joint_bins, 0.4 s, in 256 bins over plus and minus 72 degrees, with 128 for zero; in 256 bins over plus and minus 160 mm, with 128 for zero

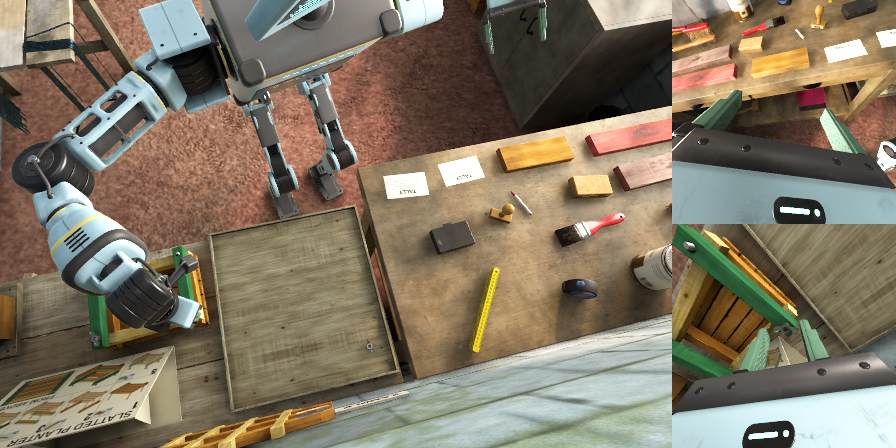R joints 125 68 -84 90 -89 99 -114, 519 -465 134, -2 0 -100, 70 72 -1, 43. L joints -6 29 91 137 98 -88 133, 255 520 183, 81 -11 -58, -39 -84 -39, 110. Torso joints 312. Base. Camera 730 -250 964, -28 17 -94, 44 90 3

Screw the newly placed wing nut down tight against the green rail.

127 128 129 128 127 128 53 100 128 128 128 128 128 128 128 255 129 128 128 128
